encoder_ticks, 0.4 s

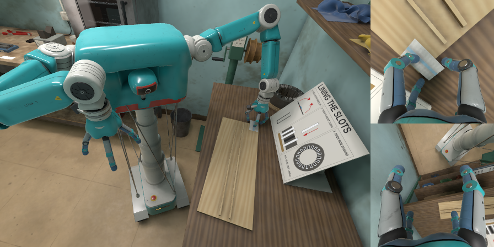R joints 84 43 -54 107 98 -107 -8, 401 -124 1185, 0 0 -100, 0 100 0, 126, tips 0 -73 123, 72 0 123, 0 72 123, -72 0 123. L joints 11 114 -66 115 -74 25 -126, 213 569 923, 10 -9 -99, -58 -82 1, 52, tips 0 33 123, 41 0 123, 0 -33 123, -101 0 104. Torso joints 557. Base. Camera 767 -35 1605, -66 24 -71, 31 95 3
3004,2539,1437,3261,3158,832,1952,126,0,-73,123,72,0,123,0,72,123,-72,0,123,2168,3345,1295,3352,1203,2334,609,52,0,33,123,41,0,123,0,-33,123,-101,0,104,557,0,0,2048

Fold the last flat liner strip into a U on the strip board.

3005,2537,1436,3259,3157,832,1952,126,0,-73,123,72,0,123,0,72,123,-72,0,123,2161,3323,1284,3334,1216,2305,585,53,0,33,123,41,0,123,0,-32,123,-101,0,104,556,0,0,2048
